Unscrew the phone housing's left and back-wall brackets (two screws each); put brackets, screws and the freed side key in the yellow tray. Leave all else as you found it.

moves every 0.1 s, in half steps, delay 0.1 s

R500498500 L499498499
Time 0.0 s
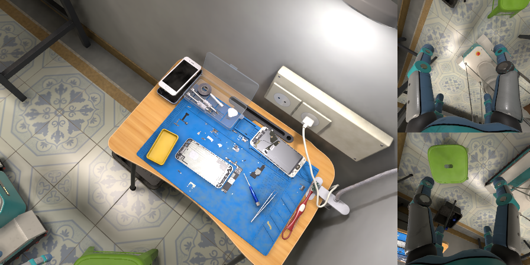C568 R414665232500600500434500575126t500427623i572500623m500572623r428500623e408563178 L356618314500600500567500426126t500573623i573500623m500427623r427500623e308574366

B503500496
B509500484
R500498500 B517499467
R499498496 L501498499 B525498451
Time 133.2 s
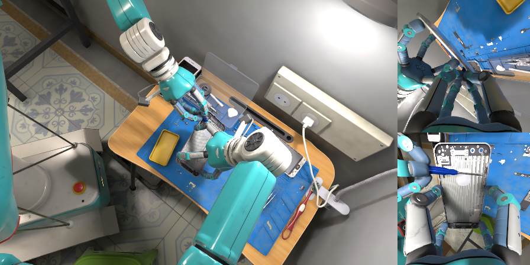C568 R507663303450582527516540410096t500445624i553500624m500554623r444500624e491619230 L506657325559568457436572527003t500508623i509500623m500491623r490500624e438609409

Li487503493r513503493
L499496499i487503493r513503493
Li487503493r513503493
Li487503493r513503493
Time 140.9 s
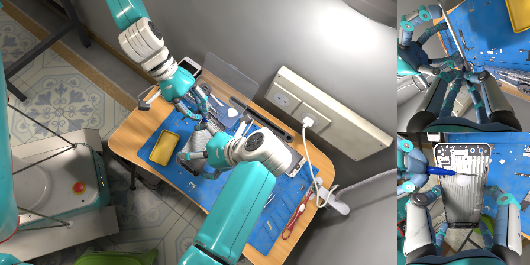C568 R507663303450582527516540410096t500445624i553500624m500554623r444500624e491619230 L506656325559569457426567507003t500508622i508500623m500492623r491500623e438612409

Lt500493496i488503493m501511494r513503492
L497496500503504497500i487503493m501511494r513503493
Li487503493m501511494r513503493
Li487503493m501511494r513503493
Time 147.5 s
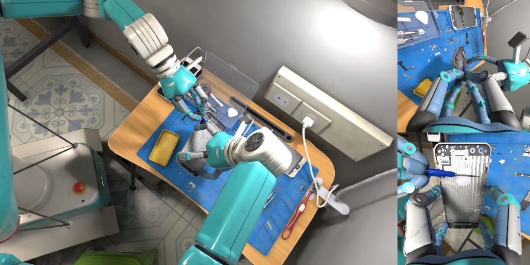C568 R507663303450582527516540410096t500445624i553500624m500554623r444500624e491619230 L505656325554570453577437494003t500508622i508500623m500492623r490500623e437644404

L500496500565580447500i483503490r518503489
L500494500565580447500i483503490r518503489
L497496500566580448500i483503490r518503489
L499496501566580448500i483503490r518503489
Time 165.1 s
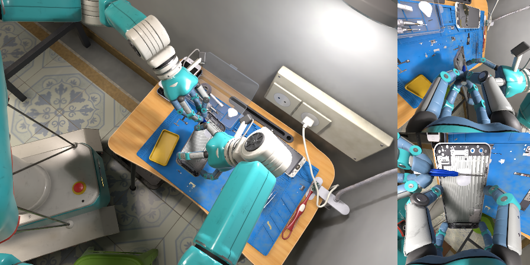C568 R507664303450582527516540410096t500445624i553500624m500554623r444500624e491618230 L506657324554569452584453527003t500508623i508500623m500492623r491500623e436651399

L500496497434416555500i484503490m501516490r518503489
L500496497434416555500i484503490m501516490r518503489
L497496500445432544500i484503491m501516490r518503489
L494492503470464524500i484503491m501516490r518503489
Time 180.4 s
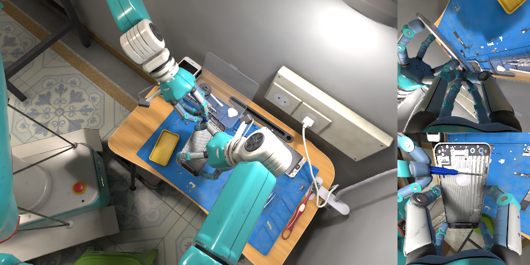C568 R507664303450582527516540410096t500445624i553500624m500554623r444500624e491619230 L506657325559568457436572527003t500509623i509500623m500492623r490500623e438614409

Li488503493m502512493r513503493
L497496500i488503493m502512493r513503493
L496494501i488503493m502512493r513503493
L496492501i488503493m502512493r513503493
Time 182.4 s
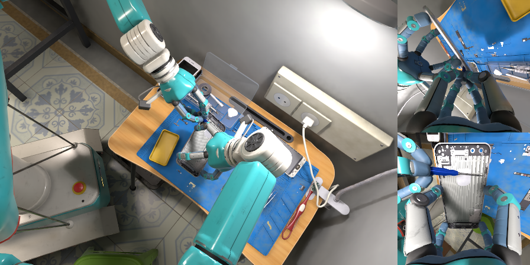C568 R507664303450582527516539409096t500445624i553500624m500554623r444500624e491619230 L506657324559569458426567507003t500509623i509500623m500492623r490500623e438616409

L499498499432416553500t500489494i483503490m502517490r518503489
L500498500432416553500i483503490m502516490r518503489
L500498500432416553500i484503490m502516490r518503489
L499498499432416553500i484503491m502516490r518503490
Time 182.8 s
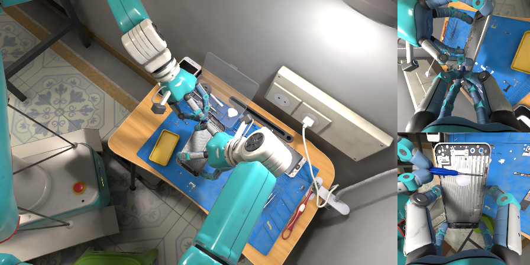C568 R507664303450582527516539409096t500445624i553500624m500554623r444500624e491619230 L506657325557571458426522436003t500508622i508500623m500492623r491500623e439625408

L499498499432416553500i484503491m502516490r518503490e499534493
L499498499431416555500i484503490m502516490r518503489
L499498499431416555500i483503490m502516490r518503489
L499500499434416555500i483503490m502516490r517503489
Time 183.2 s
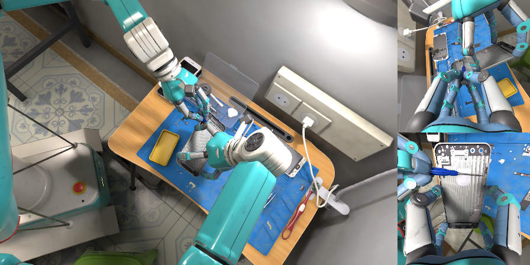C568 R507664303450582527516540409096t500445624i553500624m500554623r444500624e491619230 L506657324555572457482460410003t500508623i508500623m500492623r491500623e438633406

L500498500434418555500i484503491m502516490r517503489
L500498497432418553500i484503491m502516490r517503489
L500498497432416553500i484503491m502516490r517503490
L499498499434416555500i484503491m502516490r517503490
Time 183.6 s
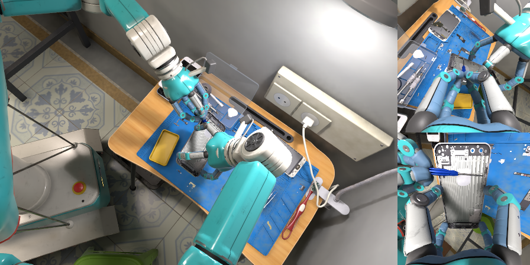C568 R507664303450582527516539409096t500445624i553500624m500554623r444500624e491619230 L506657324553571454551430450003t500508623i508500623m500492623r491500623e437643403

L499498499434416555500i484503491m502516490r517503490
L500498497432416553500i484503490m502516490r517503490
L500498497432416553500i484503490m502516490r517503490
L500498497432416553500i484503490m502516490r517503490e488554457
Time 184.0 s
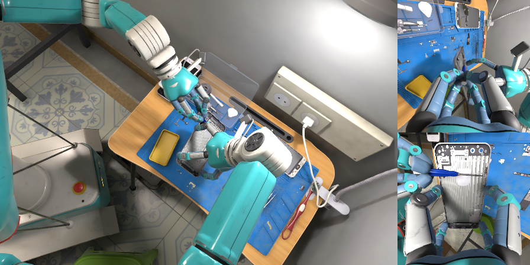C568 R507664303450582527516539409096t500445624i553500624m500554623r444500624e491619230 L506657324554569453584452527003t500508623i508500623m500492623r491500623e436653398

L500498497432416556500i484503491m502516490r517503490
L500498497432416556500i484503491m502516490r517503490
L497496500445432544500i484503491m502516490r517503490
L493492501471464521500t501490494i484503490m502516490r517503489
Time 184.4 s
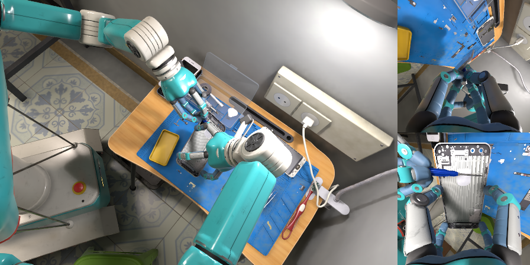C568 R507664303450582527516539409096t500445624i553500624m500554623r444500624e491619230 L506657324556568453555512583003t500508623i508500623m500492623r491500623e433663389

L494488503504504496500i483503490m502516490r517503490
L496490501537546469500t500493496i488503493m502511494r512503493
L497494500558572453500i488503494m502511494r512503494
L499498501563580448500i488503493m502511494r512503494
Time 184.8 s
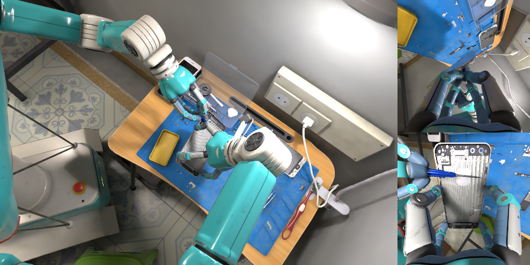C568 R507663303450582528516540410096t500445624i553500624m500554623r444500624e491619230 L505656325557567453554513583003t500508623i508500623m500492623r491500623e433663389

L500496500565580447500t500491495i486503492m502513492r514503492
L499496501565580447500t501490494i484503490m502515491r516503490
L497496500565580447500t501489494i483503490m502517490r518503489
L499498501563580448500i483503490m502516490r518503490
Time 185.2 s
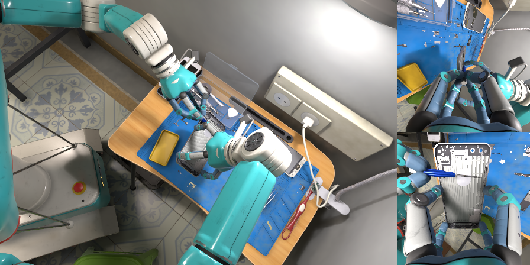C568 R507663303450582527516540410096t500445624i553500624m500554623r444500624e491619230 L505656325555569452584455532003t500508623i508500623m500492623r490500623e435653398

L500498500565580449500i483503490m502516490r517503490
L500496500566580448500i483503490m502516490r517503490
L497496500565580447500i483503490m502516490r517503490
L499496501565580447500i483503490m502516490r517503490
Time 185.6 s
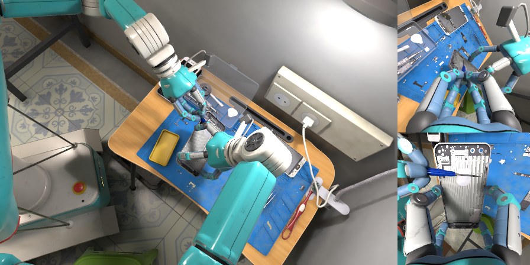C568 R507663303450582527516540410096t500445624i553500624m500554623r444500624e491619230 L505657325553571454557430458003t500508623i508500623m500492623r491500623e437643404

L500496500563580448500i483503490m502516490r517503490
L500496500563580448500i483503490m502516490r517503490
L499496499566580448500i483503490m502516490r517503490
L499496499566582448500i483503490m502516490r517503490
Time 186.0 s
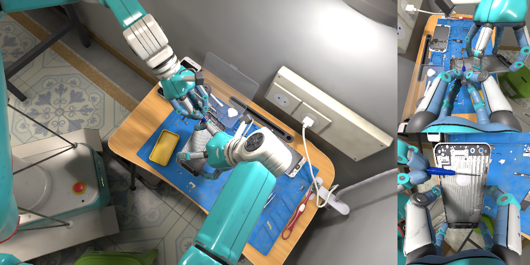C568 R507663303450582527516540410096t500445624i553500624m500554623r444500624e491619230 L505657325555572457493452412003t500508623i508500623m500492623r491500623e438634407

L500496500566582448500i483503490m502516490r517503490
L499496501563580448500i483503490m502516490r517503490
L499496499563580448500i483503490m502516490r517503490
L499496499565580447500i483503490m502516490r517503490
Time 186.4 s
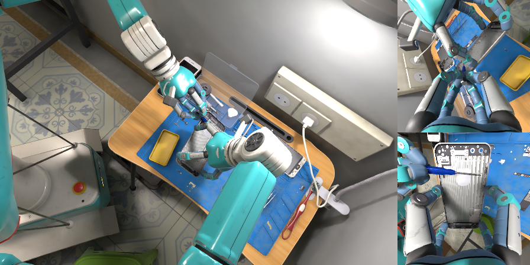C568 R507664303450582527516540410096t500445624i553500624m500554623r444500624e491619230 L506656325556571458433509426003t500508623i508500623m500492623r491500623e438626408

L499496499566580448500i483503490m502516490r517503490
L499496501566580448500i483503490m502516490r517503490
L500496500558572453500i483503490m502516490r517503490
L499498499546556464500i483503490m502516490r517503490
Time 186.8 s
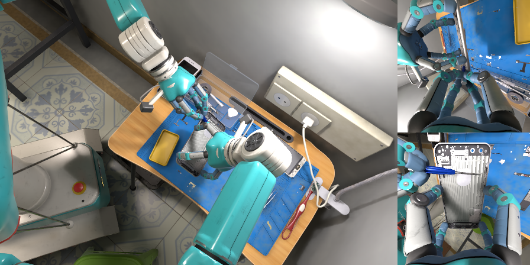C568 R507663303450582527516540410096t500445624i553500624m500554623r444500624e491619230 L506656325559569458421561490003t500508623i508500623m500492623r491500623e438618410

L499498499531536477500t501491495i486503492m502514492r515503492
L497496500515516489500t500492496i488503493m502511494r512503493
Li487503493m502511494r512503493
Li487503493m502511494r513503493
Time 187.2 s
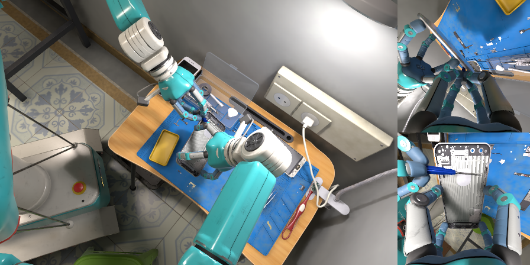C568 R507663303450582527516540410096t500445624i553500624m500554623r444500624e491619230 L506656325559569457436572527003t500508623i508500623m500491623r490500624e438614410

Li487503493m502511494r513503493
Li487503493m502512494r513503493
Li487503493m502512494r513503493
L499498499i487503492m502512493r513503493
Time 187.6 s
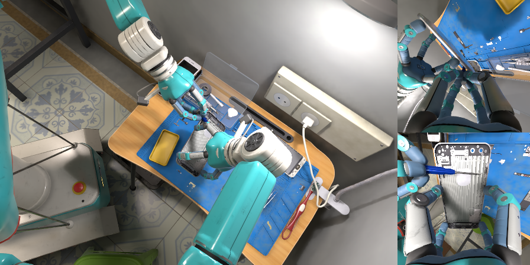C568 R507663303450582527516540410096t500445624i553500624m500554623r444500624e491619230 L506656325559568457436572527004t500508623i509500623m500491623r490500623e438614410

L500500497i487503492m502512493r513503493
L502502496i487503492m502512493r513503493
L502502496i488503493m502512493r513503493
L500502497i488503493m502512493r513503493
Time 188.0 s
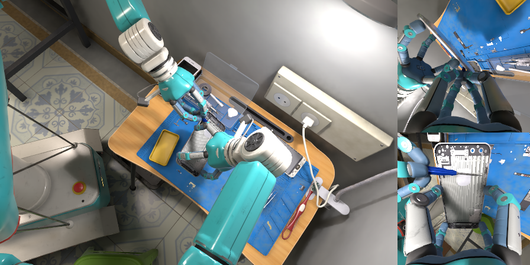C568 R507663303450582527516540410096t500445624i553500624m500554623r444500624e491619230 L506657325559568457436572527003t500508623i508500623m500491623r490500623e438615409

Li488503493m502512493r513503493
L500498500i488503493m502512493r513503493
Li488503493m502512493r513503493
Li488503493m502512493r513503493
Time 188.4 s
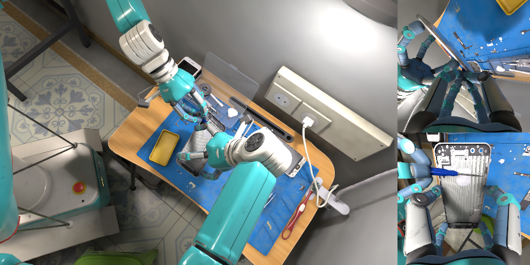C568 R507664303450582527516540410096t500445624i553500624m500554623r444500624e491619230 L506657324559569457436572527003t500508623i509500623m500491623r490500623e438615409

Li488503493m502512493r513503493
Li488503493m502512493r513503493
Li488503493m502512493r513503493
L496494501i488503493m502512493r513503493
Lt500491494i486503492m502513492r514503492
Lt500492495i488503493m502512493r513503493
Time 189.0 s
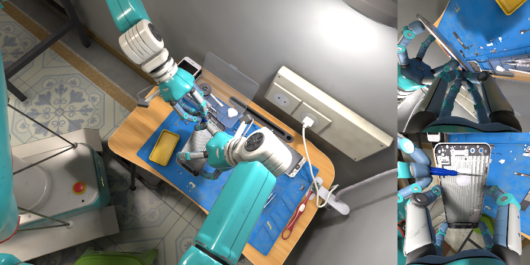C568 R507663303450582527516540410096t500445624i553500624m500554623r444500624e491619230 L506657325559569457436572527003t500508623i509500623m500491623r490500623e438615409

Li488503493m502512493r513503493
L501500499i488502493m502512493r513503493
L503500497i488502493m502512493r513503493
Li488502493m502512493r513503493
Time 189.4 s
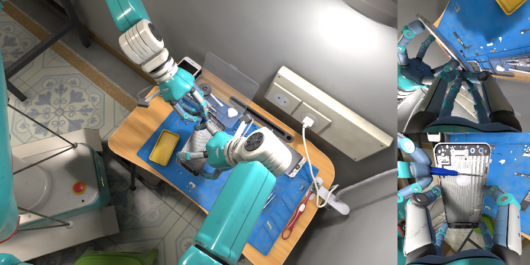C568 R507663303450582527516540410096t500445624i553500624m500554623r444500624e491619230 L506657324559568457436572527003t500508623i509500623m500491623r490500623e438615409

Li488502493m502512493r513503493
Li488502493m502512493r513502493
Li488502493m502512493r513502493
Li488502493m502512493r513502493
Li488502493m502512493r513502493
L497496500i488502493m502512493r513502493
L496492501i488502493m502512493r513502493
L496492504i488502493m502512493r513502493
